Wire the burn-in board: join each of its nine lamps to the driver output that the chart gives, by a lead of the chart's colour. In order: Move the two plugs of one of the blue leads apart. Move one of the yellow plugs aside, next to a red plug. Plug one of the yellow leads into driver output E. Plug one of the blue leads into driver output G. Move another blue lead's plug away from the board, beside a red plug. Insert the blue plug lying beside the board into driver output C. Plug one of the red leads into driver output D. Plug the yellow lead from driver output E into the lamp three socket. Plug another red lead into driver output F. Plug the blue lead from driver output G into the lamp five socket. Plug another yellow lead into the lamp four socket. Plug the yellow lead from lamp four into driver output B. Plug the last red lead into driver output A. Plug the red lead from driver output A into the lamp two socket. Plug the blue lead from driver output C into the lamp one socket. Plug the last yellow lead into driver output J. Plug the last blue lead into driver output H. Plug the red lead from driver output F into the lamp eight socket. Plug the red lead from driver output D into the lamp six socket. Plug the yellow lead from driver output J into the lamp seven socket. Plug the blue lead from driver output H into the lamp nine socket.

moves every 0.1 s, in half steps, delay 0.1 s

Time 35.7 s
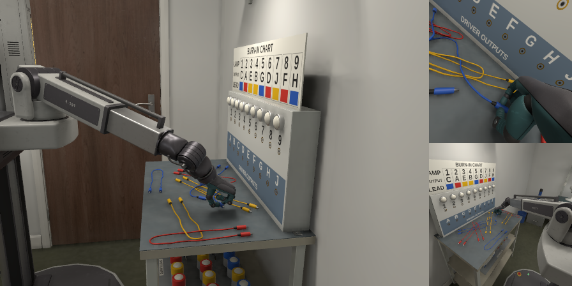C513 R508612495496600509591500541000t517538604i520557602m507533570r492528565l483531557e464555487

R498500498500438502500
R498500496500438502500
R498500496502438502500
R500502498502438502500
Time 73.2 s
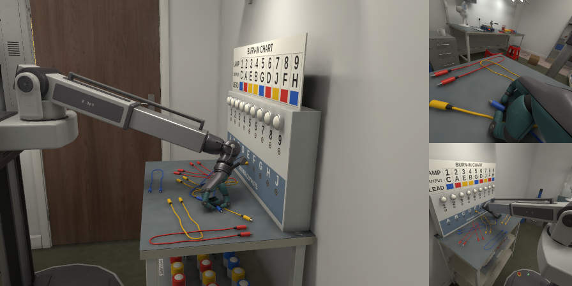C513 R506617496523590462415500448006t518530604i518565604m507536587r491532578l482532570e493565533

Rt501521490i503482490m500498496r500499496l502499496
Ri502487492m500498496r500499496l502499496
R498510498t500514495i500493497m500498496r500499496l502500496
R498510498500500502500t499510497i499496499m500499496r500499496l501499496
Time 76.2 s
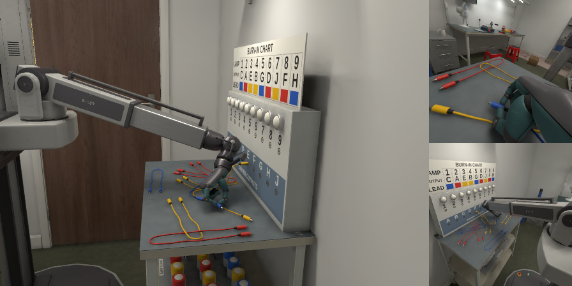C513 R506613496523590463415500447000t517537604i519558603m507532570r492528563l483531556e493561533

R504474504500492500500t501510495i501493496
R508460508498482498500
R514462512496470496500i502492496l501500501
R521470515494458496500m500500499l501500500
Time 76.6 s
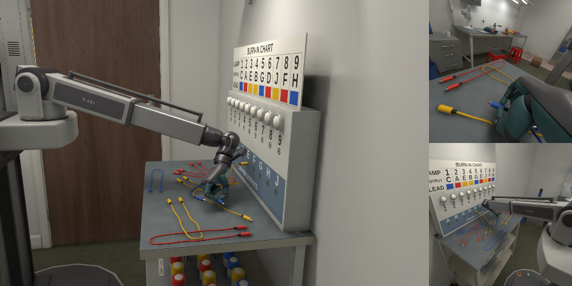C513 R507608497526590464418500442000t517538604i519558603m507532571r492529564l483531557e491557534

R525472519496448496500t502510494i502492495
R527474521496442494500t502512492i501490494
R529476523496440494500t502514490i501488492
R529478523496440494500t503516489i502487491
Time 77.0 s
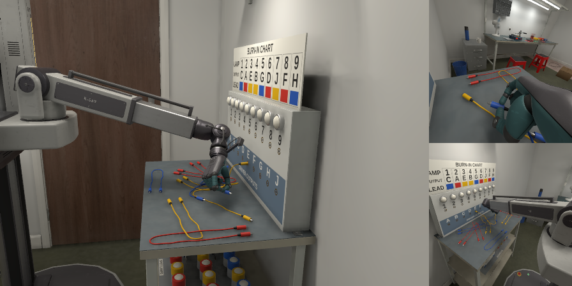C513 R512602501540588473444500417000t517538605i521557603m507532570r492529564l483531556e481553539

R529478523498440494500t503518487i502486489
R531478523500440492500t503520486i503484489
R533478523500440492500
R537480521500444492500
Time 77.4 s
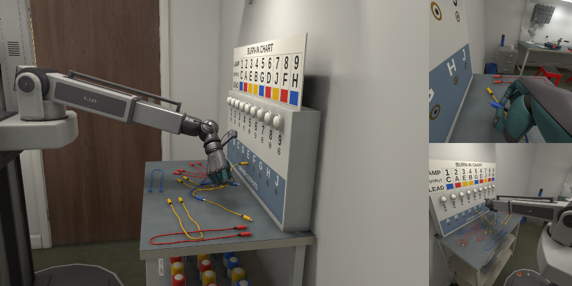C513 R519597506551586492484500401000t517538604i519557603m507532570r492529564l483531556e471549539

R545482521500454492500i503484488
R551488518502466494500
R550494514502480496500
R540498509500490498500
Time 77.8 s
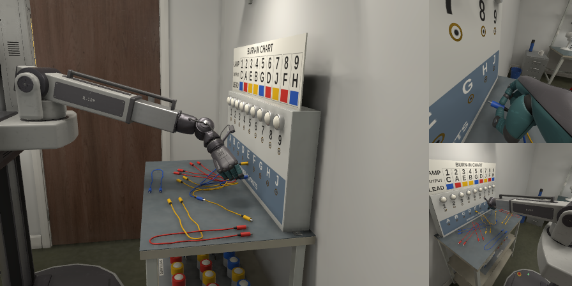C513 R528593511554583509517500401000t517539605i520557603m507532570r492529564l483531556e469547535

R522500503500496498500t503518486i503485489
Rt503514490i502488492l501500500
R500500500t502509494i501493496m500500499r500500498
hold
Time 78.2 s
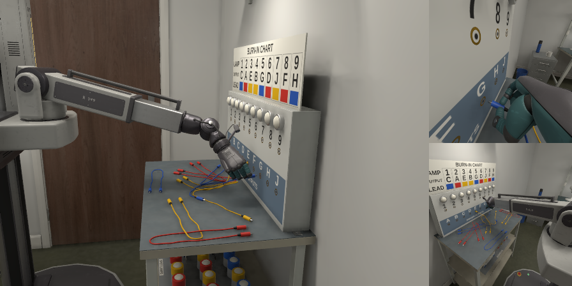C513 R533593513555583512522500402000t517538605i519557603m507532570r492529564l483531556e473547534

Rr500500499
R502500500500500502500t501510493
R506500502498498510500
R510500504497498516500
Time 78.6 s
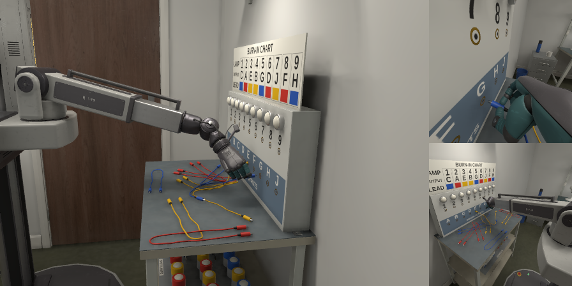C513 R533593513555583512522500402000t518538605i519557603m507532569r492529563l483531556e473547534

R512498504497498518500
R510500504497498516500
R508500504498498510500
R508500502
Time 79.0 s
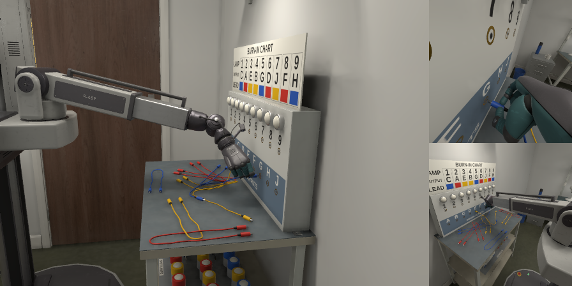C513 R535593513544589511523500403000t518538605i519557603m507532569r492529563l483531556e478544535

R508500500
R506500500
R506500502
R506500502
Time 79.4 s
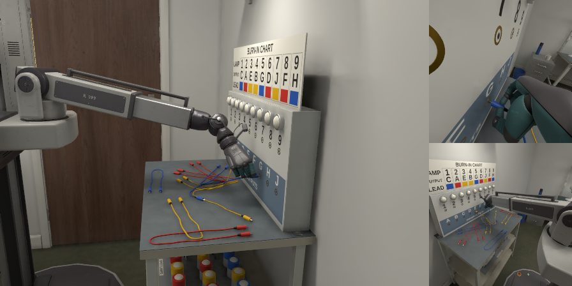C513 R536593514543590511523500403000t518538605i519557603m507532569r492529563l483531556e480544535

Rt502512492i502490494m500500501l501500501
Rt502514490i502488492
Rt503516489i503487491
R504500502t503518487i503485489
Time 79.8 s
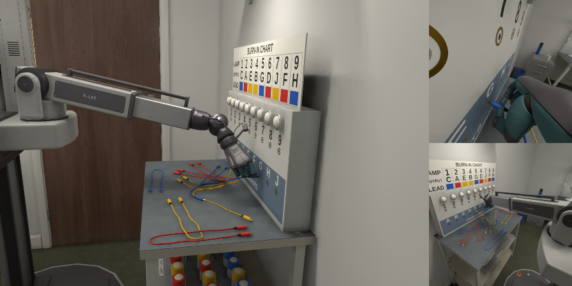C513 R536593514543590511523500403000t517538604i520557603m507532570r492529563l483531556e481544535

R504500502t503520485i503483487
Rt504521484
hold
Rt504521483i504482486
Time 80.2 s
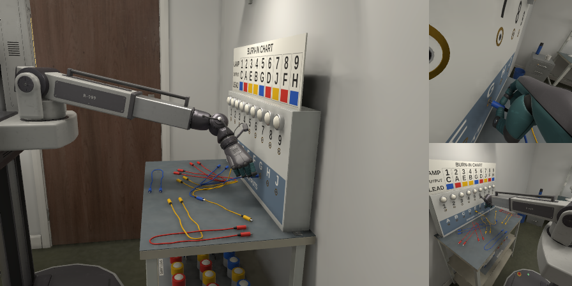C513 R536593514543590511523500403000t517538604i519557603m507532570r492529564l483531556e481544536

R506502502t504522483
R508502504
R510502504
R512502504
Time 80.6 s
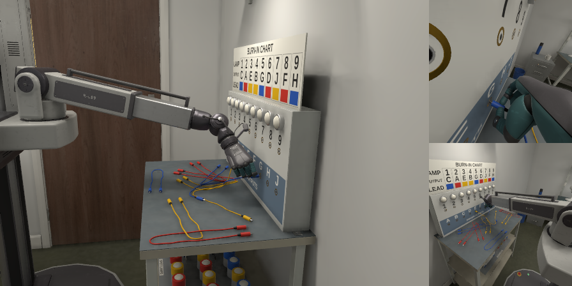C513 R537593514543590511523500403000t517539605i519557603m507532570r492529564l483531556e481544536

R514502504
R516502505
R516502505
hold
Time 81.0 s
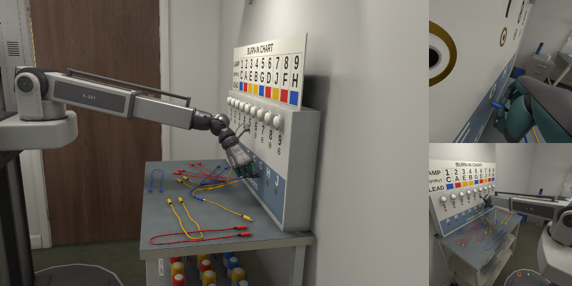C513 R538593514543590511523500403000t516539604i519558603m507532570r492529564l483531556e482544536

R512502504
hold
R508502504
hold
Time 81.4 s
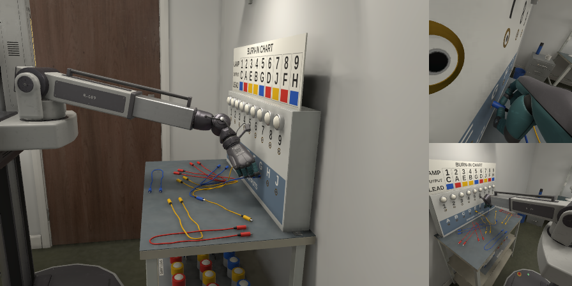C513 R538593514543590511523500403000t516539604i519558603m507532570r492529564l483531556e483544536

R506502504t503514491i502488492
R502502502t500503499i500498499r500500499l500500501
R500502502t500499500i500501500r499500500l499500500
Rr499500500l501500500
R502504502t500498500i500501500r501500500l501500500
Rr501500500l501500500
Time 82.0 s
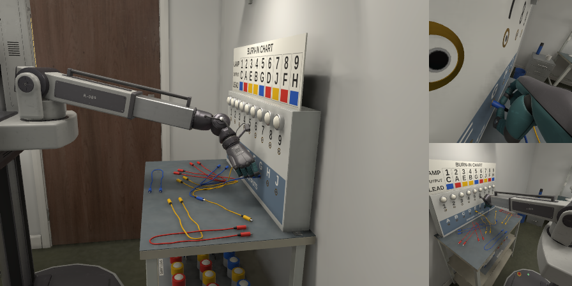C513 R538593514543590511523500403000t516538605i519559604m507532570r492529564l482531556e483544536

Rt500495501i499504501
Rt500492500i498508502m500501507r499501506l500501504
Rt501493500i498509502m500502509l500500505
Rt501496499i499505501m500503510l500501510
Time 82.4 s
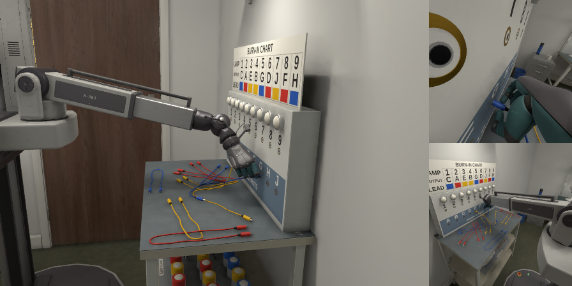C513 R538593515543590511524500403003t516531605i518565605m507533574r492529567l483531558e483544536

R498494498i500501500r499501508l500499508
R492480496i500498500m499502505r499501507l500501507
R480468501500498500500l500501506
R466464513498494498500m500501503r500501502l500502504
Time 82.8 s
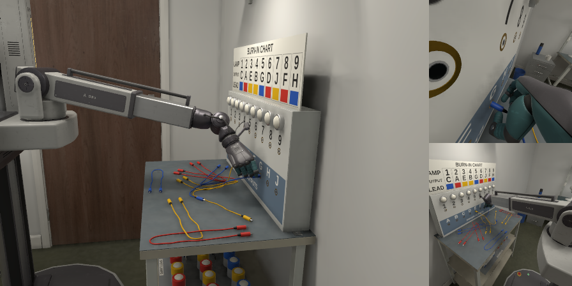C513 R537590514543590511524500403008t517529604i518567605m506535582r491530576l482531567e482543536

R459466531498488498500m500501503r500501501l500501502
R458470555500484500500l500501502
R458476571502482502500m500500502
R459482577502480504500m500500502
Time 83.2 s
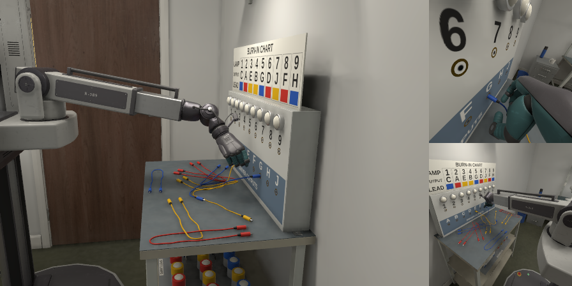C513 R528583523542589514532500405008t517529604i518566605m506536585r491532578l482532570e472537540

R460486573500480502500
R466490563500482500500
R474494549500486500500
R487498526
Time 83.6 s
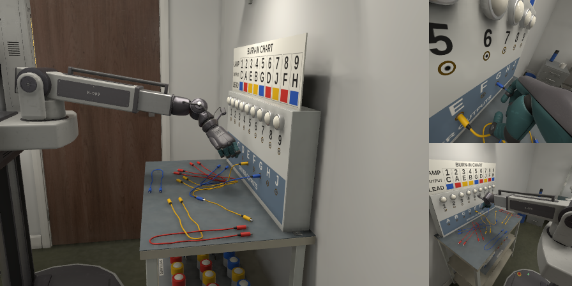C513 R520581537540590519545500411007t517529604i518566605m506536587r491532578l482532570e461533549

R498500508502496502500
hold
R502500498500500500500
hold
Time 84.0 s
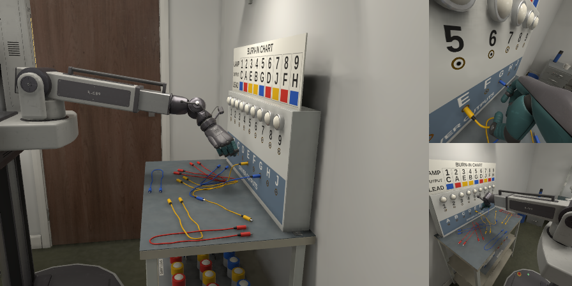C513 R519580540538590521547500412007t517529604i518566605m506536587r491532578l482532570e459533550

hold
B499499500
B493492500
B484482500
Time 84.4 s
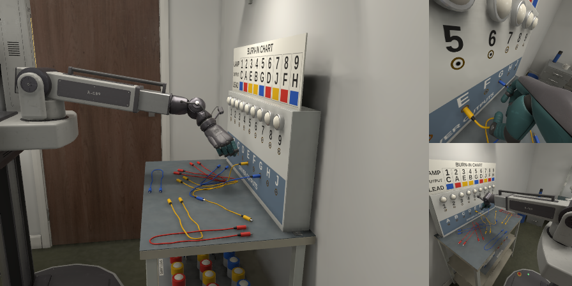C513 R519580539539590520547500412007t517529604i518566605m506536587r491532578l482532570e459533550

B478474500
B477473500
B482480500
R502502504 B491490500
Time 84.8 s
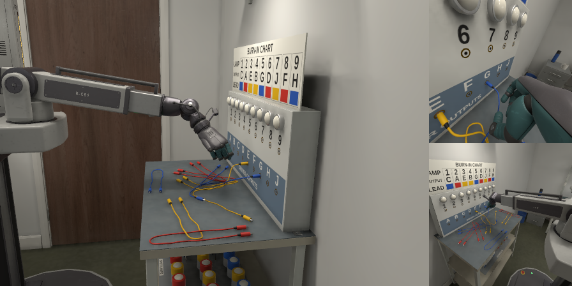C513 R513580526539590521547500412007t517529604i518566605m506536587r491532578l482532570e454533539

hold
hold
hold
hold
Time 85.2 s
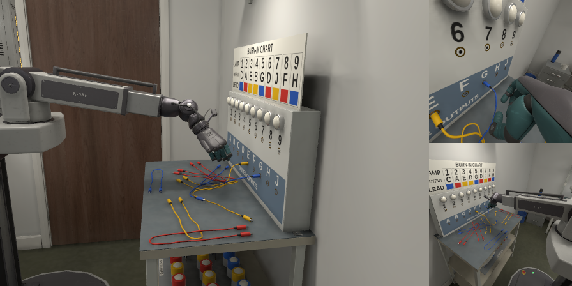C513 R512581526539590520547500412007t517529604i518566605m506536587r491532578l482532570e452533536

hold
hold
hold
R499506522500494500500
R496514548500488500500
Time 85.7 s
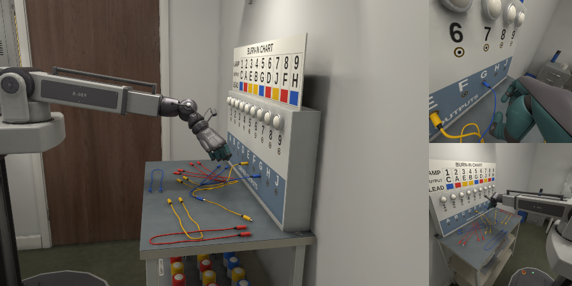C513 R512580525539590521547500412007t517529604i518566605m506536587r491532578l482532570e452533536

R494520572500482500500
R493524588500478500500
R491528602500474500500
R490530612500470500500
